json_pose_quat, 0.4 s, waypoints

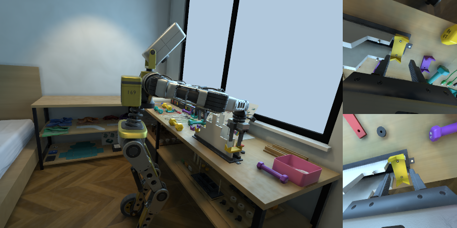R 481 -310 107, 0 0 -100, 14 -99 0, 52. L 434 9 139, 13 2 -99, -19 98 0, 52. Base. Camera -135 -1045 471, 29 92 -25, 96 -28 8
{"right": {"position": [0.481, -0.310, 0.107], "rotation": [0.000, -0.998, -0.068, 0.002], "gripper": 0.052}, "left": {"position": [0.434, 0.009, 0.139], "rotation": [0.064, -0.097, 0.993, 0.006], "gripper": 0.052}, "base": [0.000, 0.000, 0.000]}

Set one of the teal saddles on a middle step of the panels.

{"right": {"position": [0.481, -0.309, 0.137], "rotation": [0.000, -0.998, -0.068, 0.003]}, "left": {"position": [0.445, 0.050, 0.140], "rotation": [0.038, -0.223, 0.974, 0.008], "gripper": 0.049}}
